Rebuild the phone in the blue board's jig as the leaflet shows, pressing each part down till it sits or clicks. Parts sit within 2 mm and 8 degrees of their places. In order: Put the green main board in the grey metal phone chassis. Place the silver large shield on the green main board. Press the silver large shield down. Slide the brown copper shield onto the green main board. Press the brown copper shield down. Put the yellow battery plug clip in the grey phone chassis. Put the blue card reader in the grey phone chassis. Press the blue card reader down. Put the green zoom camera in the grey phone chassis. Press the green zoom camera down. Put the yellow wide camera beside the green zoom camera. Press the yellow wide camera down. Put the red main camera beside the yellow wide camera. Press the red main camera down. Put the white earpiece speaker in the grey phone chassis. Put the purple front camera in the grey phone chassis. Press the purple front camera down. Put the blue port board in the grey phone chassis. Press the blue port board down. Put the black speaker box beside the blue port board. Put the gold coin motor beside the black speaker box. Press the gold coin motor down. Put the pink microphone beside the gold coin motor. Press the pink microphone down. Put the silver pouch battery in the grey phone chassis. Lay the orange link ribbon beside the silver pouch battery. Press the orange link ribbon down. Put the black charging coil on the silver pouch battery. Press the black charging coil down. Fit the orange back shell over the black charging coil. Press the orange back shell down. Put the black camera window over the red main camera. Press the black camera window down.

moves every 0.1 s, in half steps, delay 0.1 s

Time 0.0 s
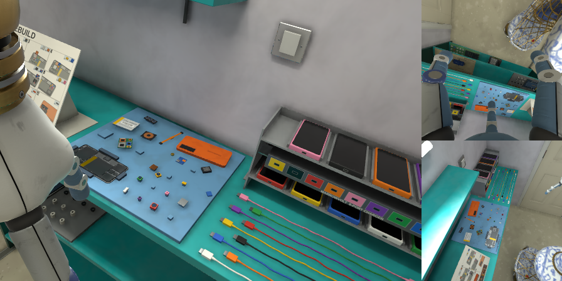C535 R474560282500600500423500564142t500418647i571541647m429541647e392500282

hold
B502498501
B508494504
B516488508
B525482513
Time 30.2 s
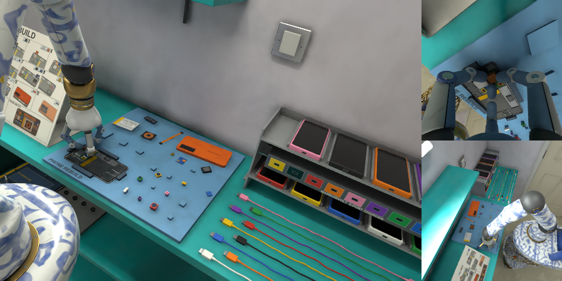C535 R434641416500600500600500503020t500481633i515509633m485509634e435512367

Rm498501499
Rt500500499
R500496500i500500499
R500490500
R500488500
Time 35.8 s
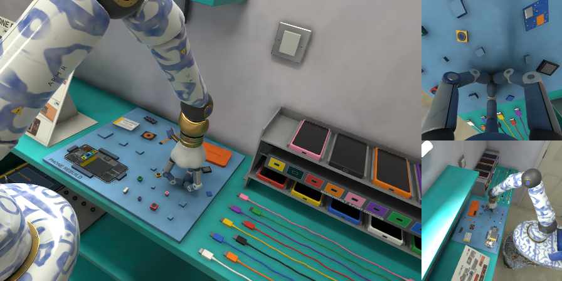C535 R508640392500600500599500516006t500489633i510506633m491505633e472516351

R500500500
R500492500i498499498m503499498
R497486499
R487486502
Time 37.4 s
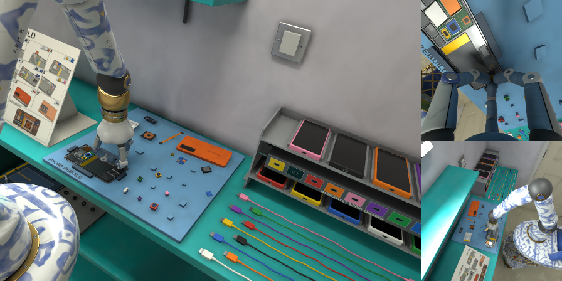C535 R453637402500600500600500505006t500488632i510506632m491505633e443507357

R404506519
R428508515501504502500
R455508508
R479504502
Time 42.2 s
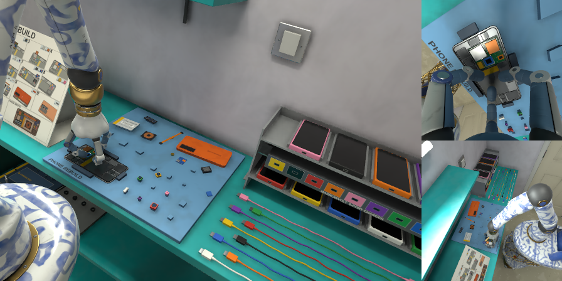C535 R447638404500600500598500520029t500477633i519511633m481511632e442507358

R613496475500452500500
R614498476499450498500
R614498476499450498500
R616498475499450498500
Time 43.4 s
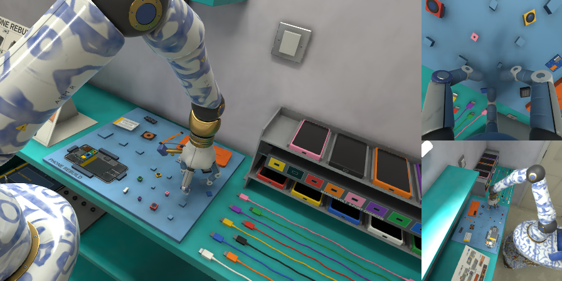C535 R519638388499600500530500595030t500476633i520512633m480511632e483520340

R547508490501478497500
R521504495
hold
R500500500500500500500
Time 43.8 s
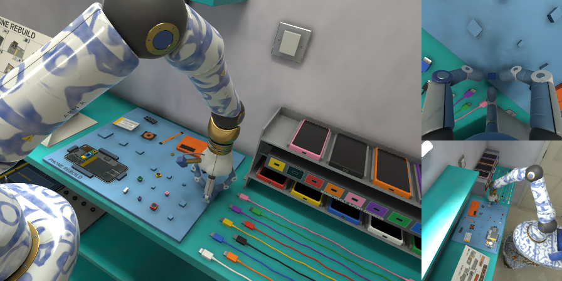C535 R525639386500600500521500598030t500476633i520512633m480511632e486523338

hold
hold
R498508501t500504500i497499500m502499500
R498514501t500506500i496498500m504498500
R500514500500502500500i496497500
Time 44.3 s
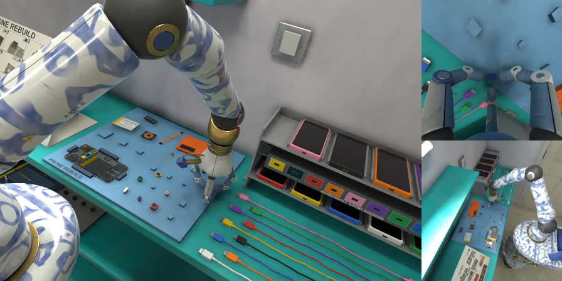C535 R525641386500600500521500598026t500480633i518511633m482511633e487523339

R500510500t500504500i496497500m504498500
Rt500503500i496497500m504497500
Rt500503500i495498500m504497500
Rt500504500i495498500m504497500
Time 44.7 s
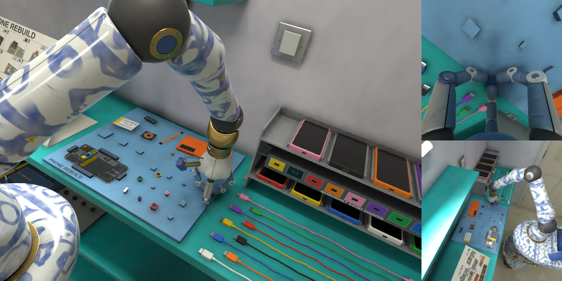C535 R525642386500600500522500598015t500484633i514508633m486508633e487524339

Rt500504500i495498500m504498500
Rt500502500i498499500m505498500
Rt500501498i497498497m503499497
R500494500m503498497
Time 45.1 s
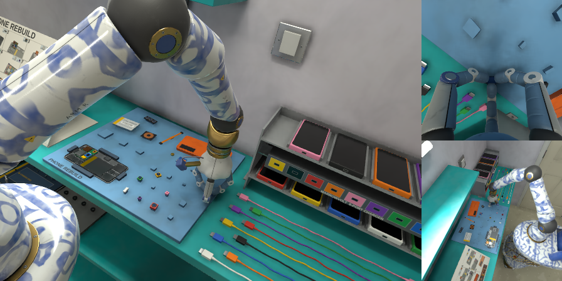C535 R525642386500600500522500598012t500485634i512507634m488507634e487524339

R497488499
R485484503500504500500
R468488510500508500500
R437490518500516500500
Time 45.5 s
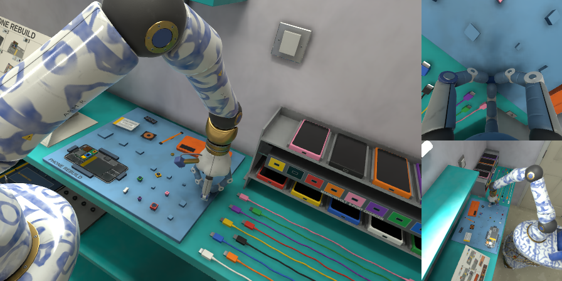C535 R522640387500600500524500597013t500484633i512507633m488507633e485521340

R407492524500524500500
R391492528500528500500
R387492530500528500500
R387494530499530503500
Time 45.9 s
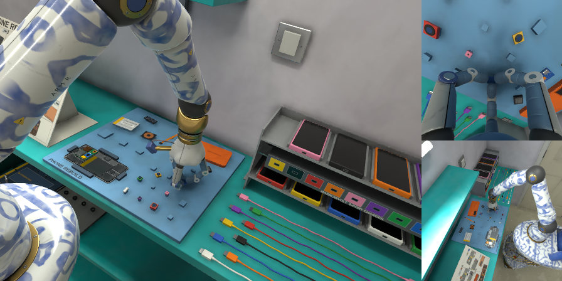C535 R501638393501600500542499591013t500484633i512507633m488507633e473514346

R387496530499530503500e449480525
R387496530501530502500e447482526
R387496530500530500500e446484527
R387498530498530501500e445488530
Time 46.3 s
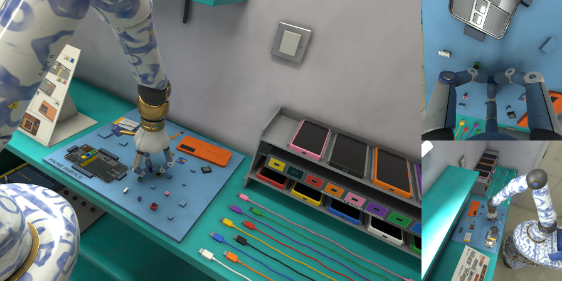C535 R477637399501600500561499579013t500484633i512507633m488507633e461510351

R387500530499528503500
R387498530501528502500
R387500530501530502500i498497498m502498498
R391502528501530502500
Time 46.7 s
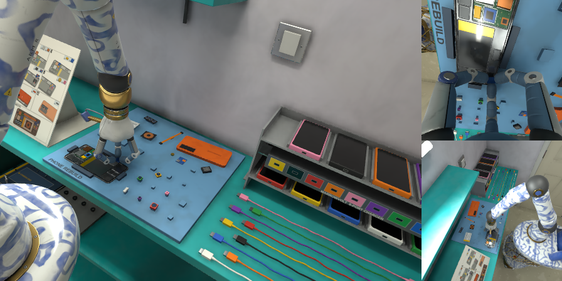C535 R453637406501600500576500565013t500484633i512507633m488507633e449509358

R398504528500526500500
R422504521500520500500
R451506513501514502500
R479504505
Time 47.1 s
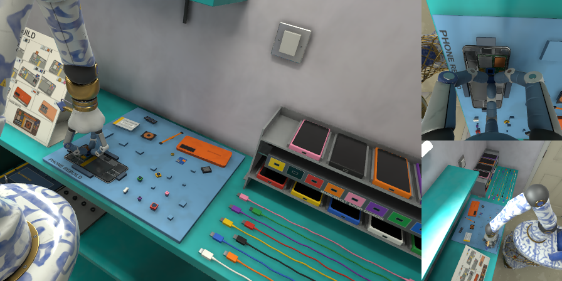C535 R436638411501600500585499552013t500484633i512507633m488506632e440509362

hold
hold
hold
R503504501
R506510501
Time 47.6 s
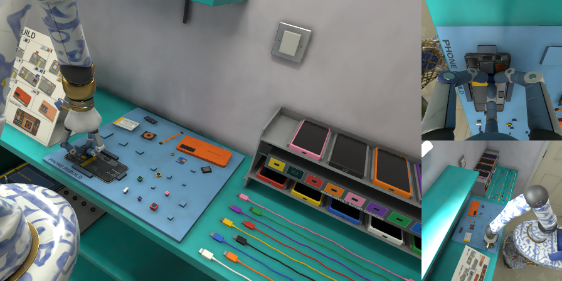C535 R435638411500600501586500552013t500484633i512507633m488506632e440510363

R506510501
R503508501
Rm501499499
hold
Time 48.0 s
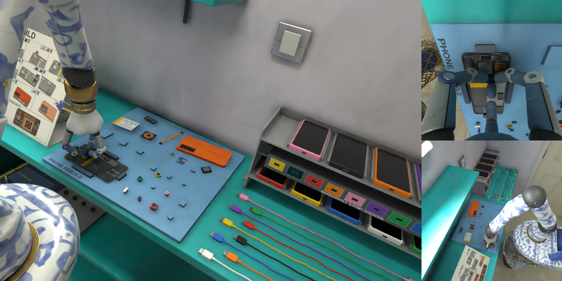C535 R436640411500600500586500552013t500484633i512506633m488506632e440511364

hold
Rt500501499i499499499
Rt500499500i500499500m501500500
Ri501501500m499501500
Rt500498500i502501500m498501500
Rt500497500i503502500m497502500
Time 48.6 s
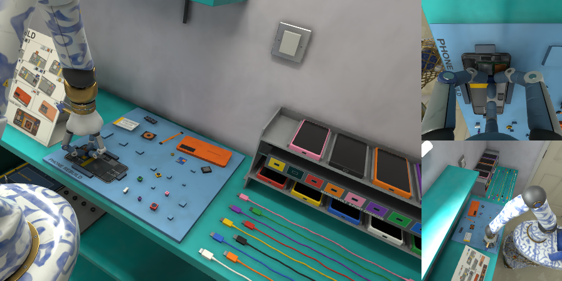C535 R436640411500600501585500552013t500483633i513507633m488507632e440510364

hold
Rm498501500
hold
R500496500
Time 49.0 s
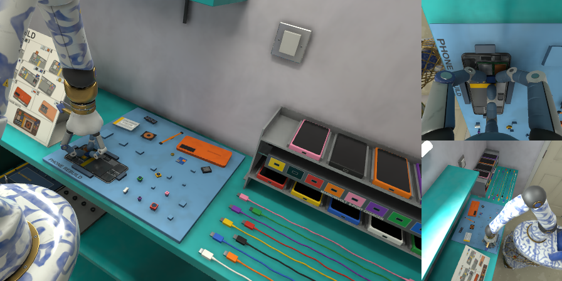C535 R436640411500600501585500552019t500481632i515508633m485508632e440510364

R499492498t500501500i501501500m499501500
R499490498
R500494500
hold
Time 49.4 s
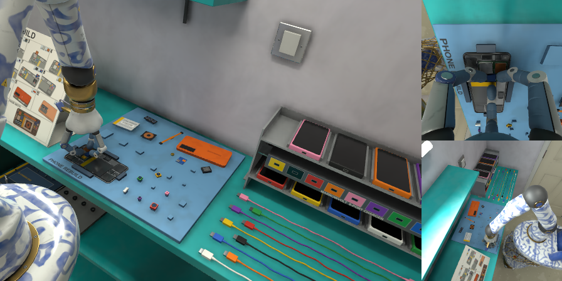C535 R436639411500600501585500552020t500482633i516509633m484509632e440510363

hold
hold
R502500499t500505500i495498500m504498500
R502502499
Rt500505500i495497500m504498500
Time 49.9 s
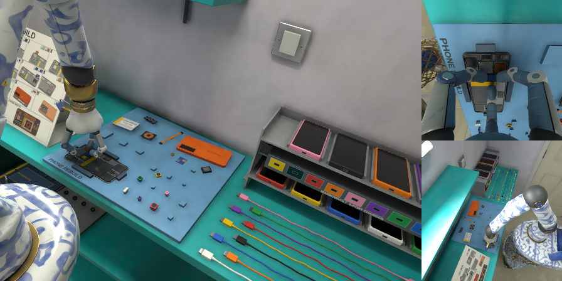C535 R436639411500600501585500552014t500485633i513508633m486508632e440510363

Rt500504500i495497500m504498500
Rt500504500i495497500m504498500
R501500497t500504500i495497499m504497500
R501502497t500504500i495497499m504497500
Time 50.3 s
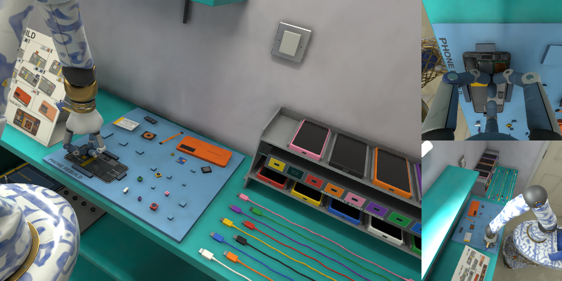C535 R436639411500600501585500552004t500490632i508505633m491506633e440510363

R500504500t500505500i496497500m504497500
R500510500t500505500i497498500m504498500
R500512500t500502499i498498498m502499498
R500512500t500503498i496497497m504498497
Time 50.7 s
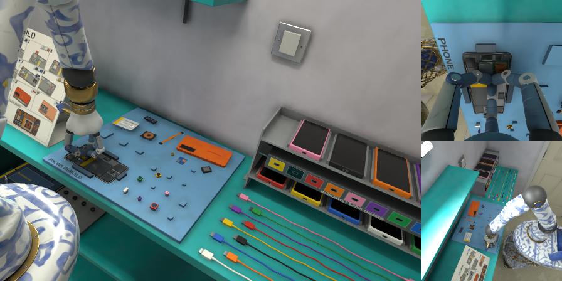C535 R436640410500600501585499552000t500493633i506504634m493504633e440510364

hold
hold
hold
hold
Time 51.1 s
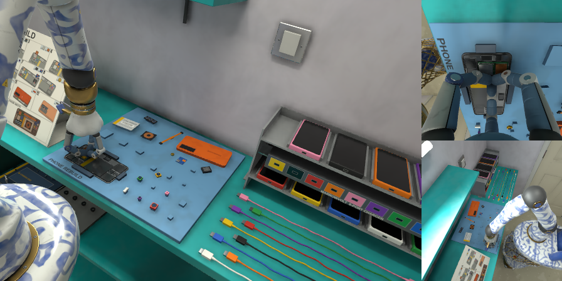C535 R436641411500600501586499552000t500492633i506504633m492504633e440510364

R500498500
R503488498t500499499i500499499m501500499
R514484493500496500500t500492500i507504499m494504499
R532484486500488500500t500487501i512507500m489506500
R561486473498476501500t500488500
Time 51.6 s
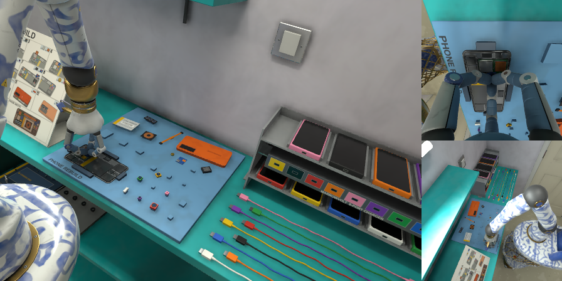C535 R438638410500600501584499554006t500488633i509505632m490506632e442509361

R590488461500464500500m493504501
R607490452500458500500i503502500m497502500
R612494451499456498500
R610498452499458498500e560500460
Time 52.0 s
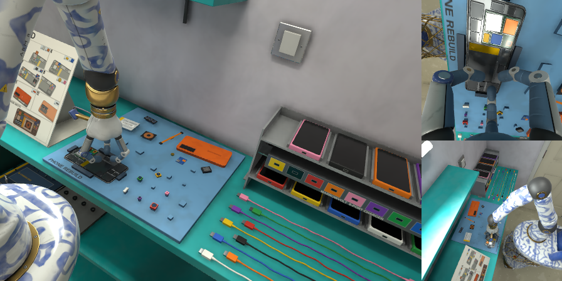C535 R457636401500600501568500573026t500478632i518511633m482510633e452507353

R601502454499460498500
R576506466500470500500
R547508480500480500500
R520504491499490498500
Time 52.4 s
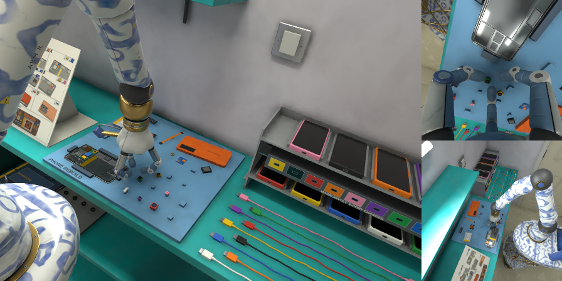C535 R476637393499600500547500588027t500478632i518511633m481511633e462508347

R508500497
hold
hold
R498508501t500503500i497498500m502499500
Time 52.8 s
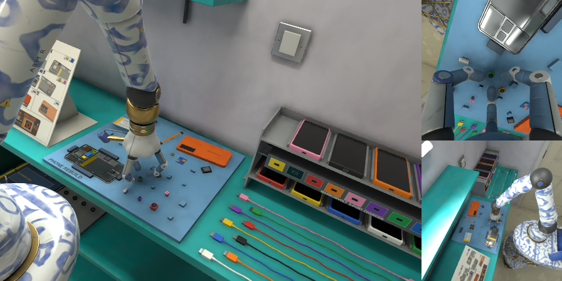C535 R478637392500600500545500589027t500478632i518511633m481511633e462508347

R498514501500502500500t500505500i496497500m504498500
R500516500t500505500i496497500
R500512500t500504500i495497500m504497500
Rt500504500i495497500m504497500
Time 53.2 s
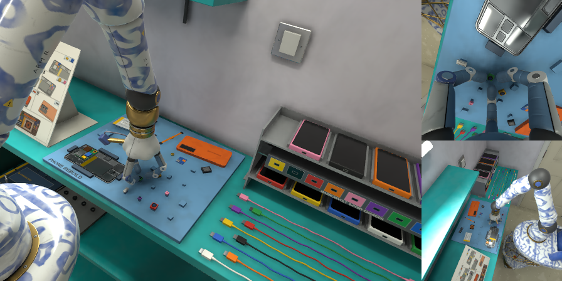C535 R477640392500600500546500589018t500483632i515508633m485509633e463510349

R500500500t500504500i495497500m504497500
Rt500504500i495497500m505498500
Rt500504500i495497500m505498500
Rt500500499i498499499m502499499
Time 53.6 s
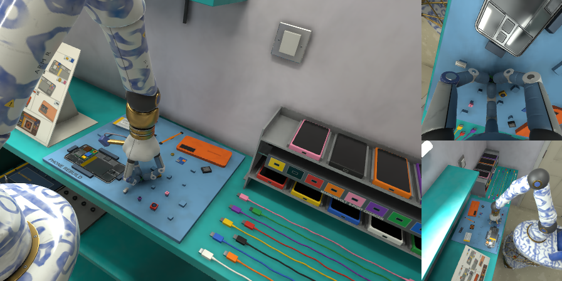C535 R477640392500600500546500589009t500487633i510505634m488507633e463510349

R500500500t500501498i496499496m503498497
R500494500
R497484499i497499497
R485482503
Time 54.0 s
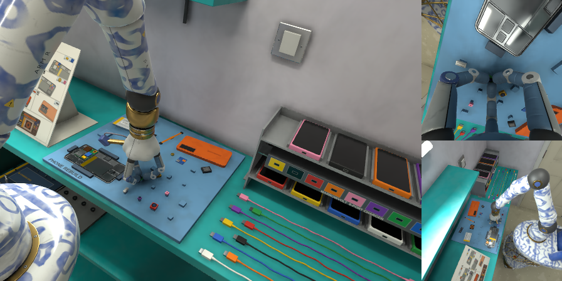C535 R477639392500600500546500589009t500486632i510505633m488506633e462509348

R467486508i497500498
R433490516500502500500
R402494522
R385496526500502500500
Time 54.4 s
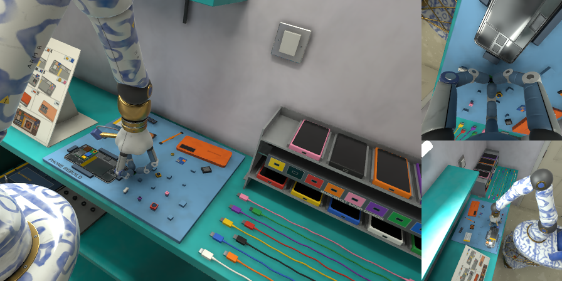C535 R467636395500600500546500589009t500486632i509506633m488506633e455506350

R382500526
R385504526501502502500
R391508525
R419510519499502503500
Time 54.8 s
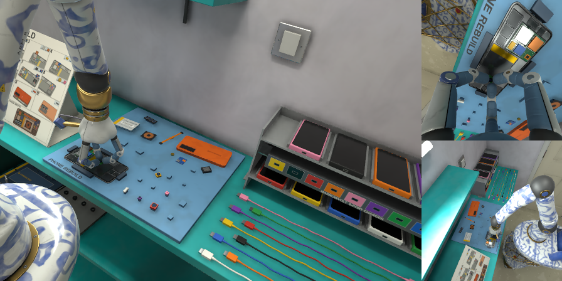C535 R443637401501600500547499588009t500486632i509506632m488506633e444506356

R448510513
R477506506
Ri498498499m503498498
R500500500500500500500
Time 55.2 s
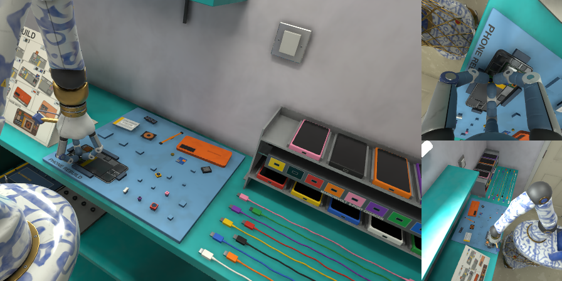C535 R433638403500600500548500588009t500486632i509506632m488506633e442507359

hold
hold
R500506500500502500500
R498512501
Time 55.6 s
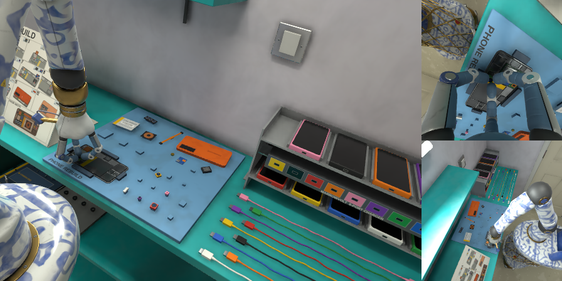C535 R433638403500600500548500588009t500486632i509506633m489506633e441508359

R499512503500502500500
R501508502
hold
hold
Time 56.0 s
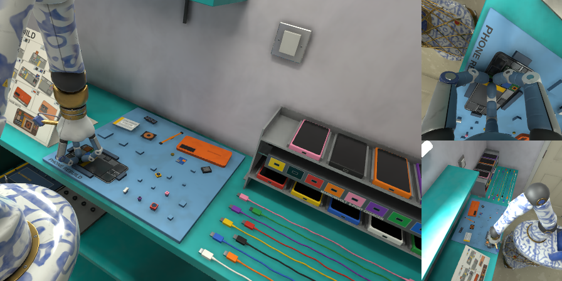C535 R433641403500600500549500587009t500486632i509506633m489506633e441509361

hold
Rt500501499i499499499m501499499
Rt500499500i499500500m501500500
Ri501501500m499501500
Rt500498500i502501500m498501500
Rt500496500i505503500m496502500
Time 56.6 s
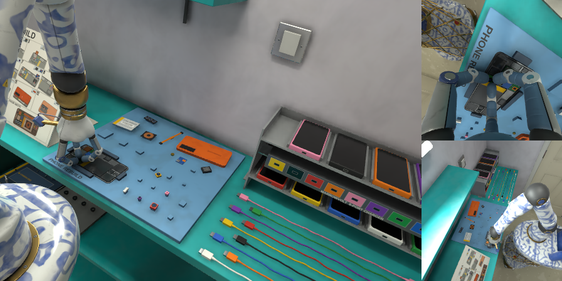C535 R433641403500600500549500587010t500485632i510506633m488507633e441509361

Rt500498500i505503500
Ri504502500
hold
R500496500i503501501
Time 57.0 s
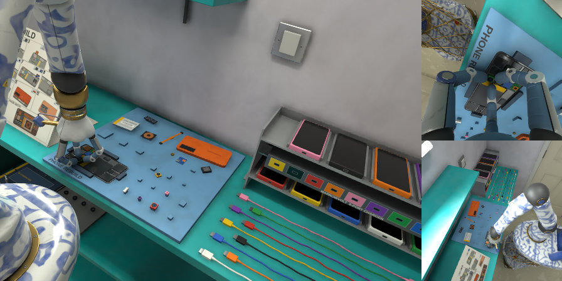C535 R433641403500600500549500587017t500483632i513508632m485508633e441509361

R500488500
R500486500i503502501
Ri503502501
hold
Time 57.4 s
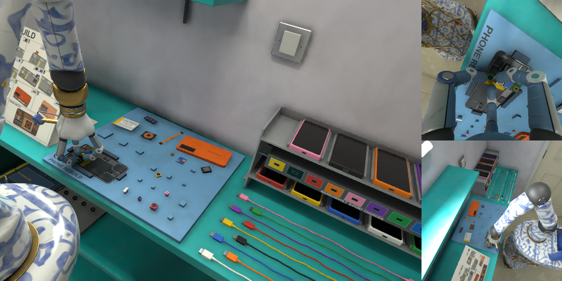C535 R433639403500600500549500587019t500483632i515509633m485508633e441507359

Ri499500500
Ri499499500
R499500498t500505500i495497500m505498500
R498502497
Ri495497500m505498500
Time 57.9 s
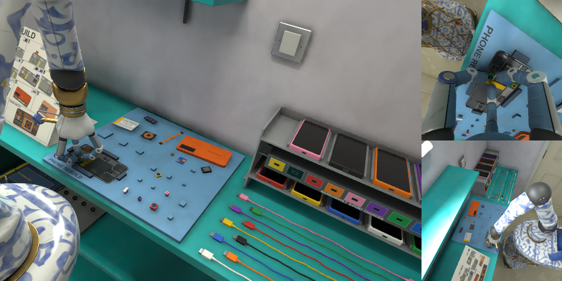C535 R433639403500600500549500587012t500487632i513508633m488507633e441508360

Rt500504500i495497499m505497499
Rt500504501i495497500m504497500
Rt500504500i495497500m504497500
R501502497t500505500i496497500m504497500
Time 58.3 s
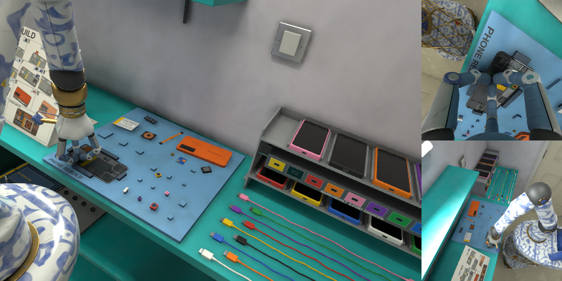C535 R433639403500600500549500587002t500491633i508505633m492504633e441508360

R501504497t500501499i499499499m501500499e507502500
R500508500t500503498i496498497m504498497
R500512500t500503498
R498512501
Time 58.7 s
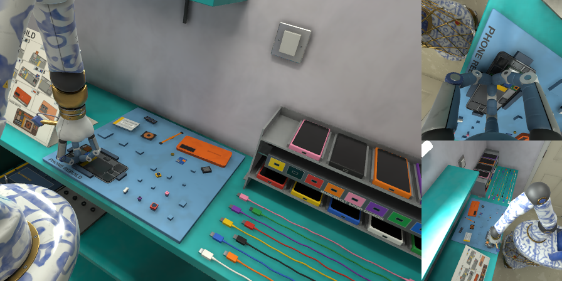C535 R433640402500600500549500587000t500492632i507504633m493504632e442508360

R498510501
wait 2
R498498501t500501500i498498499m502498499
R503488501t500495500i504502500m496502500
R514484500500496500500t500487501i510506500m490506500
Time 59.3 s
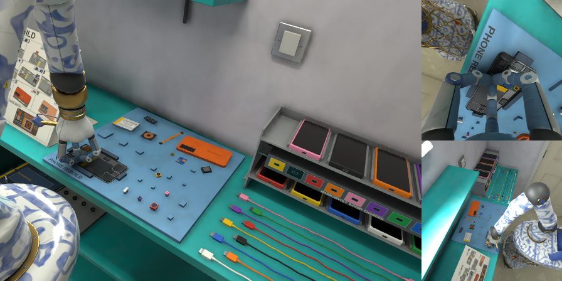C535 R433640403500600500549500587000t500492633i507504633m493504632e442508360

R532484498500490500500t500486500i512507500m488507500
R565490497500480500500
R595492494500472500500
R613494492500466500500
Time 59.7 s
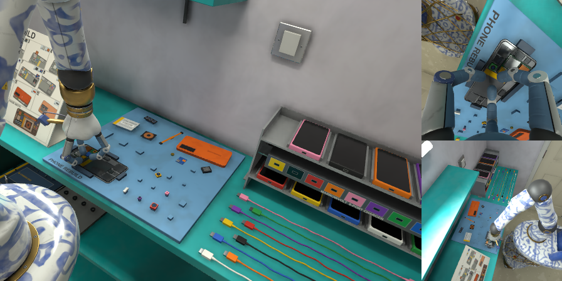C535 R442637402500600500540500592026t500478633i518510632m482511632e449507355

R617498491500466500500
R618500493502464499500m499500500
R615502492502464499500
R611504493499466498500
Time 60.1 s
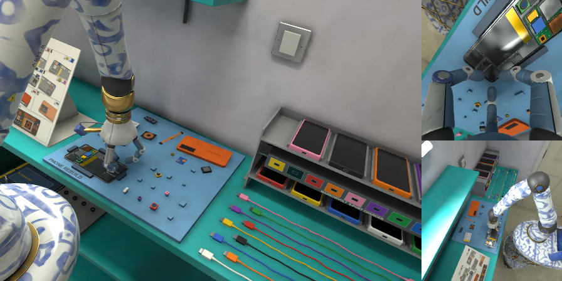C535 R467637400499600500516500599029t500477632i519511633m481511632e462510350

R606506494499470498500e563526479
R580508494501476497500
R550508495502484499500
R519506499
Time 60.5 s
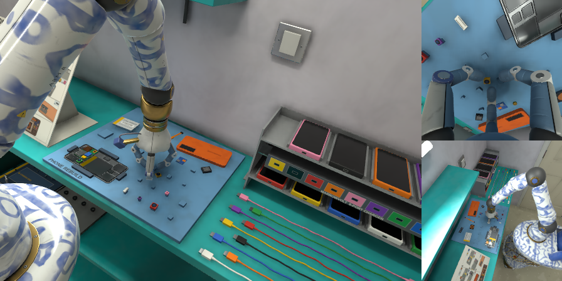C535 R487639399500600500496500600029t500477633i519511633m480511632e473515347

R507502500
R500500500
hold
hold
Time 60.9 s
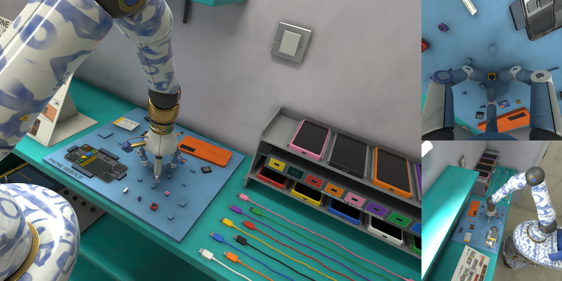C535 R488639399500600500494500600029t500477633i519511633m480511632e473515347

hold
R500506500t500505500i496498500m504498500
R500514500
R500516500t500505500i496498500m504498500
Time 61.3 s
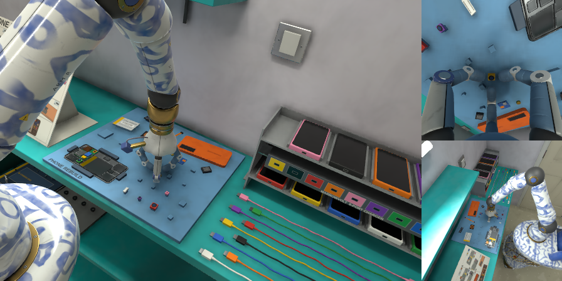C535 R488640399500600500494500600023t500481633i517510633m483510633e474516347

R500512500t500504500i496497500m504498500
Rt500503500i496497500m504498500
Rt500503500i496497500m504498500
Rt500504500i495498500m504498500
